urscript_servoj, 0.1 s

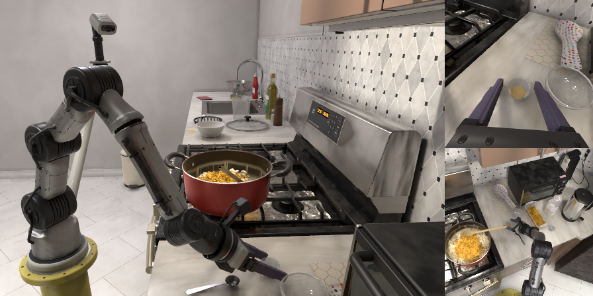R joints 33 20 22 104 92 41 45, 507 -139 939, 72 31 -62, 39 -92 0, 61. Camera 371 -675 1386, 6 95 -32, 100 -6 0
servoj([0.5682, 0.3546, 0.3854, 1.8076, 1.6064, 0.7088, 0.7888])
rq_move(61)

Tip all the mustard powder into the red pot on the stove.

servoj([0.5681, 0.3546, 0.3886, 1.8077, 1.6117, 0.7081, 0.7823])
